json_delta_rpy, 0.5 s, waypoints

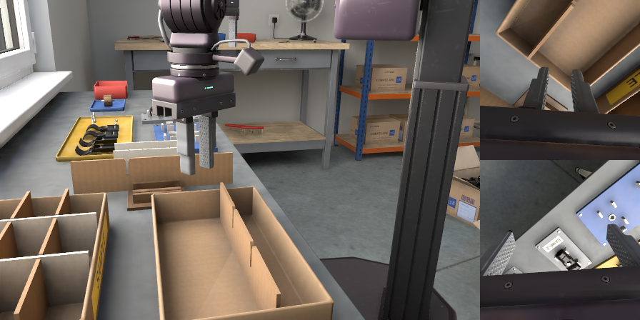R 442 27 232, 0 0 -100, 0 100 0, 110. L 201 629 107, -1 0 -100, 29 96 0, 26. Base. Camera -74 1130 298, 37 -88 -31, -92 -39 1

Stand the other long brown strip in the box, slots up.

{"right": {"position": {"x": 0.0, "y": 0.2, "z": 0.2}, "rotation": {"roll": 0.1, "pitch": -0.1, "yaw": 0.0}}, "left": {"position": {"x": 93.0, "y": -66.7, "z": -2.1}, "rotation": {"roll": -0.1, "pitch": -0.2, "yaw": 34.6}}, "base": {"forward": -0.1, "left": -0.1, "turn_left": 0.0}}
